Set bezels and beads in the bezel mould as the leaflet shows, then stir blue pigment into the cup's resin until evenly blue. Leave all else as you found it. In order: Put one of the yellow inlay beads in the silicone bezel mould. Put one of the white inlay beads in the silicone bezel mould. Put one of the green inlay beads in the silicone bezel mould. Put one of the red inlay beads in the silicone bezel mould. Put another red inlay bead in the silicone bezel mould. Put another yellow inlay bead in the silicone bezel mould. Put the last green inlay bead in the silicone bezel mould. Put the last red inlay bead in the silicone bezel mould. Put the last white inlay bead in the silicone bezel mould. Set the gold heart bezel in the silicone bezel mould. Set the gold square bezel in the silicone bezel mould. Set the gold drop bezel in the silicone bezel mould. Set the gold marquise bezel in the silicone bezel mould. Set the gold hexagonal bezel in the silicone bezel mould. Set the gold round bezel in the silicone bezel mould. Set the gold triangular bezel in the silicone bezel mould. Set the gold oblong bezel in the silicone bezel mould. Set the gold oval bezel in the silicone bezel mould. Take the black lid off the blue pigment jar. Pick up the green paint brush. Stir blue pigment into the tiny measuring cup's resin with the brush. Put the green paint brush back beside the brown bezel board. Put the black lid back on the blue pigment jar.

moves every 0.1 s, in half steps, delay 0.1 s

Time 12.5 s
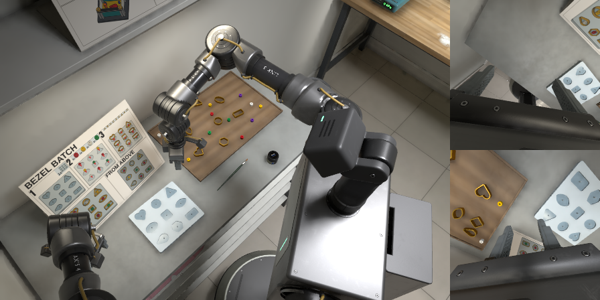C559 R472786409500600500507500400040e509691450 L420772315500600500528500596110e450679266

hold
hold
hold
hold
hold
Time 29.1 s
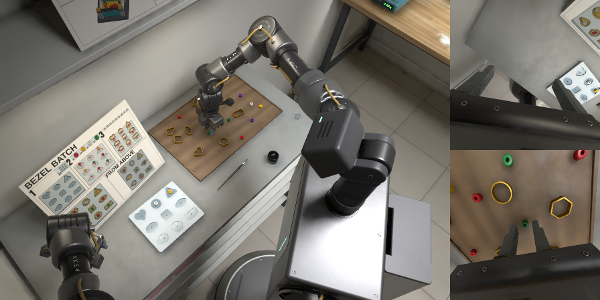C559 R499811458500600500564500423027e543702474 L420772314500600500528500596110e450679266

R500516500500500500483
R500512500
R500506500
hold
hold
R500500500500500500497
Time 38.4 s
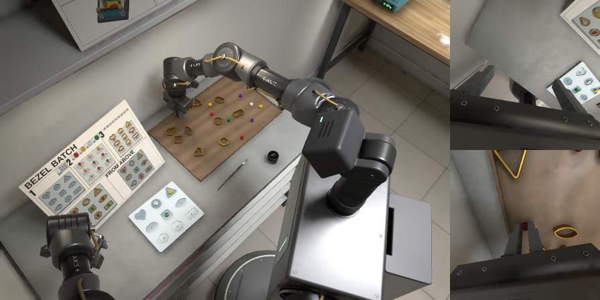C559 R467813477500600500579500438012e516710455 L420772314500600500528500596110e450679266

R498448480
R499434456
R497444417
R497472387
R493492366e489486491
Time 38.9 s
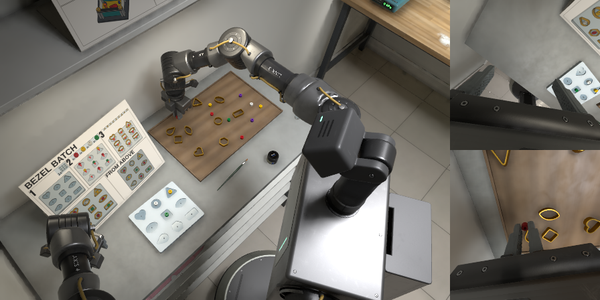C559 R467802463500600500579500438012e520700460 L421771314500600500528500596110e450679266

R493500364e476494481
R493500366e471502475
R493502366e464508466
R489500366e459506457
R485500367
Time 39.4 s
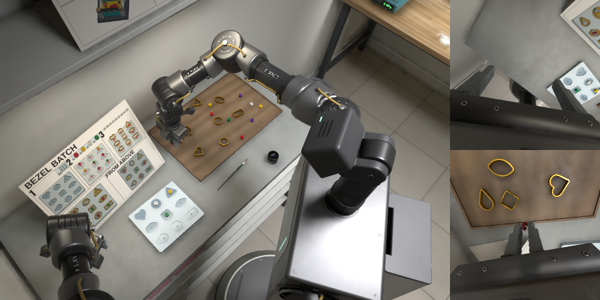C559 R465802430500600500579500438012e512700453 L420771315500600500528500596110e450679266

R474498368
R466498371
R458500373
R452500376e440508403
R445500377e438506388
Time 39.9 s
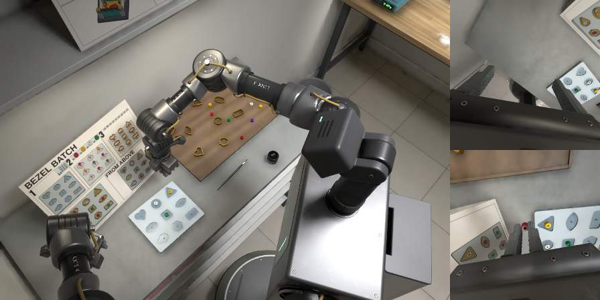C559 R457802399500600500579500438012e498704433 L420772314500600500528500596110e450679266

R439500380
R437502382
R438508386
R453530412
R470548444
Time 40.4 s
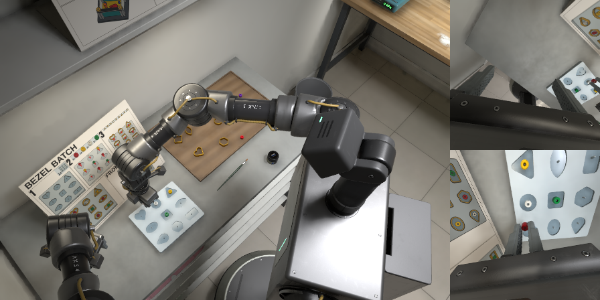C559 R443804372501600500579500438012e488708403 L420772314500600500528500596110e450679266

R485540476
hold
hold
hold
hold
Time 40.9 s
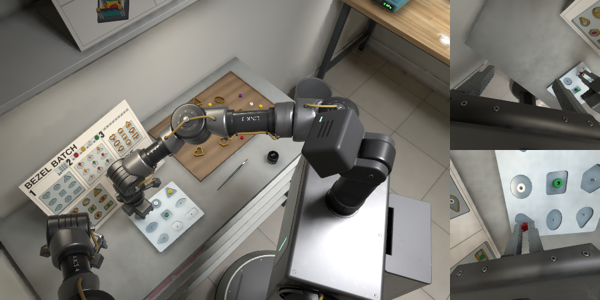C559 R441809369500600500579500438012e487711397 L420772315500600500528500596110e450679266

R502504500
R502506502
R502510502
R500512502
R500514500
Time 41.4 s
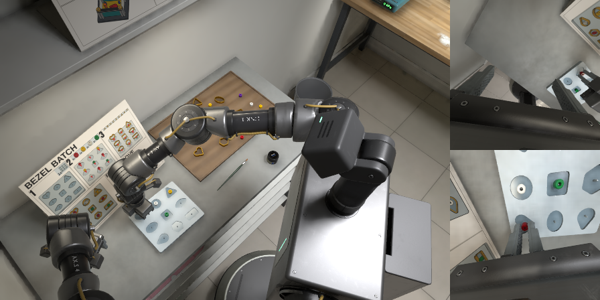C559 R441810369500600500579500438012e488713396 L420772314500600500528500596110e450679266

R500512500
hold
hold
hold
R500502500500500500507
hold
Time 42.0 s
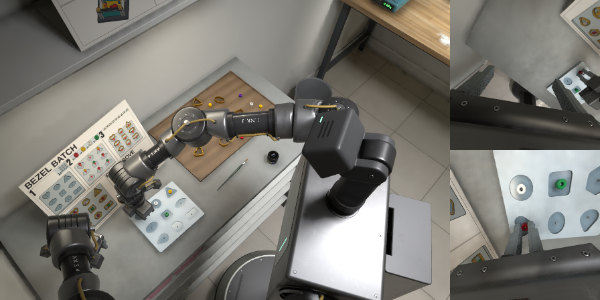C559 R441812369500600500579500438012e488714396 L420772314500600500528500596110e450679266

hold
hold
hold
hold
R502488500
R504474502
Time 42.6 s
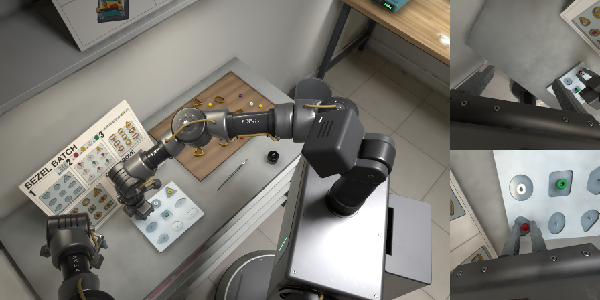C559 R441812369500600500579500438019e488714396 L420772314500600500528500596110e450679266

R518452516
R536442534500500500507e505450583
R564454559
R586478578
R597496589
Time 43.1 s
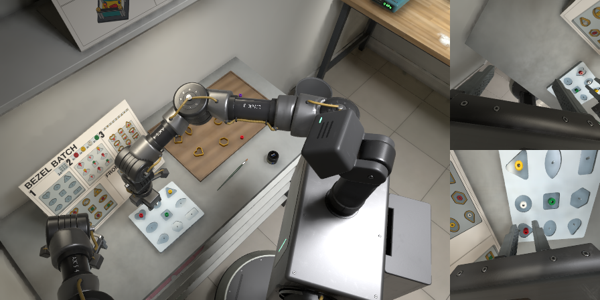C559 R452802379499600500579501438026e491705417 L420772314500600500528500596110e450679266

R598500592
R598502592
R599500588e566492608
R599500588e571492601
R599500590e578492595
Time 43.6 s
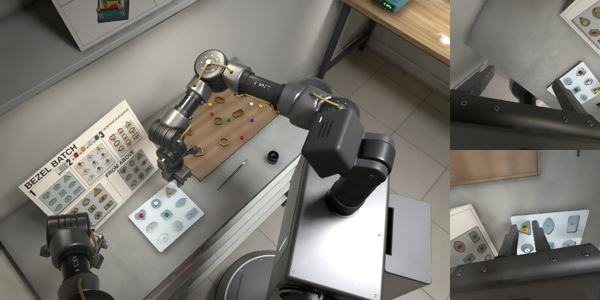C559 R475802400499600500579501438026e506704445 L420772314500600500528500596110e450679266

R599502590e584490592
R599502590
R597500587
R597498589
R597500589
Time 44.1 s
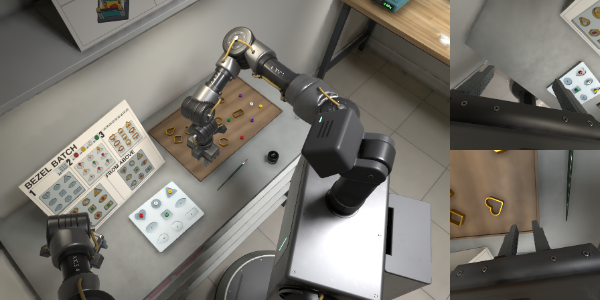C559 R498802422499600500579500438026e529703466 L420772314500600500528500596110e450679266

R597500589
R597500587
R599502588e633484549
R597504587e633484537
R591508583e628488526
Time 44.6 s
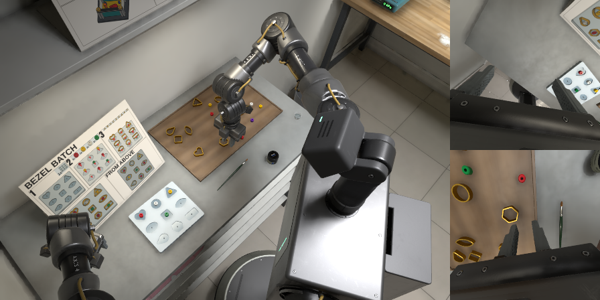C559 R522802444500600500579500439026e560700479 L420772315500600500528500596110e450679266

R571528564e593500514
R547546544
R522538523
hold
hold
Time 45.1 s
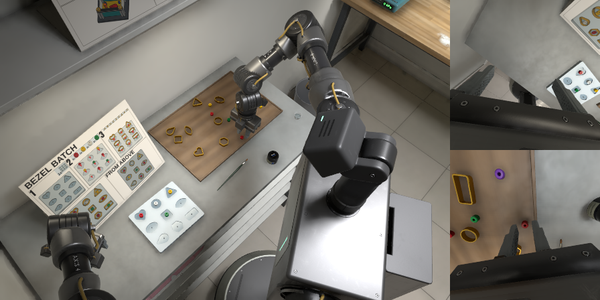C559 R532809454500600500579500439026e573701481 L420772315500600500528500596110e450679266

hold
hold
hold
R496504496
R495506493
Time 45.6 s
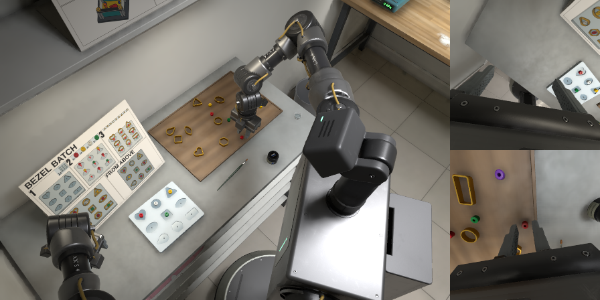C559 R532809454500600500579500438026e572701481 L420772315500600500528500596110e450679266

R495510493
R498514498
R500516500
R502516500500500500484
R500512500
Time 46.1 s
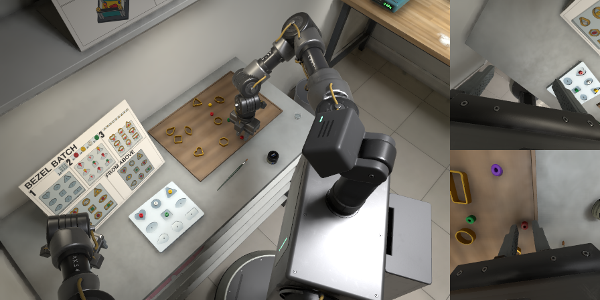C559 R532813453500600500579500438026e570703480 L420772314500600500528500596110e450679266

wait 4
R500500500500500500497
R500500500500500500497
R500500500500500500497
R500500498500500500497
R500500498500500500497
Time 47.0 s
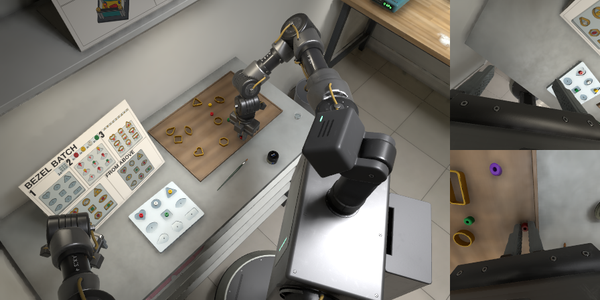C559 R531813453500600500579500438013e570704480 L420772314500600500528500596110e450679266

R500500498500500500497
R500500500500500500497
R500500498500500500497
R500500498500500500497
R500500498500500500497
R500500500500500500497
R500500500500500500497
R500498500500500500497
R502488500500500500497
R498474498500500500497
R486450482500500500506
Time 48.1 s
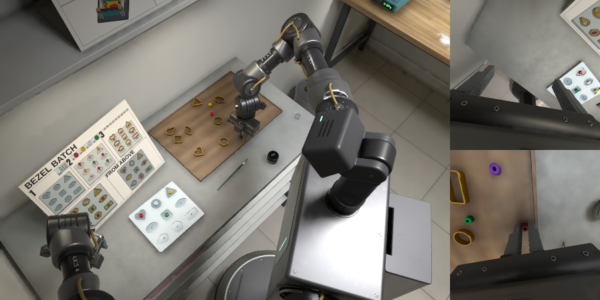C559 R531811453500600500579500438013e571703480 L420772315500600500528500596110e450679266

R468436460
R443450431e422488491
R424476407e376502476
R413494394e351510461
R412500391e353512449
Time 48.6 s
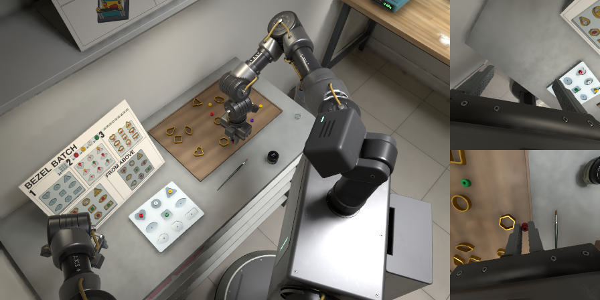C559 R518802436500600500579500438013e551701476 L420772314500600500527500596110e450679266

R414500392
R414498390
R414498390
R414500392
R414500392e394508406
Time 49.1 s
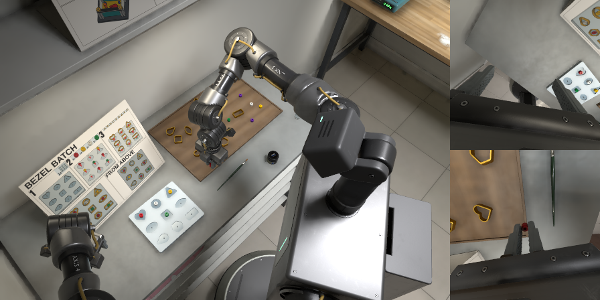C559 R497802409500600500579500438013e519705458 L420772314500600500528500596110e450679266

R414500392e402500403
R413500394
R419506398
R437530418
R458548445
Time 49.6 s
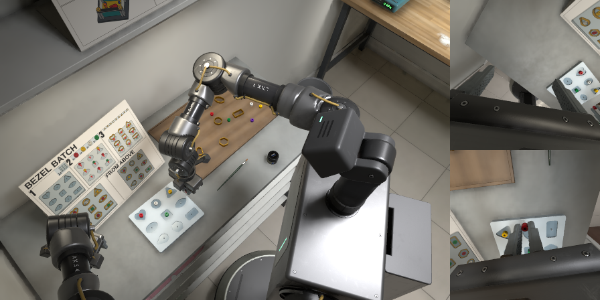C559 R477804385501600500579500438013e499707434 L420772314500600500528500596110e450679266

R479542475
R492518495
hold
R502500500
hold
